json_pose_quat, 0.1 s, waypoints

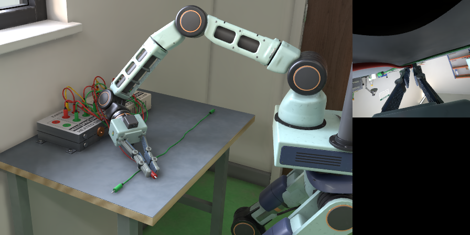R 436 217 19, -61 70 -38, -75 -66 0, 12. Base. Camera 200 1249 640, 15 -90 -40, -98 -18 3
{"arm": {"position": [0.436, 0.217, 0.019], "rotation": [0.231, -0.756, 0.341, 0.509], "gripper": 0.012}, "base": [0.000, 0.000, 0.000]}

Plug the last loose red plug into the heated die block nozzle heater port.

{"arm": {"position": [0.436, 0.217, 0.021], "rotation": [0.230, -0.756, 0.342, 0.508], "gripper": 0.000}}
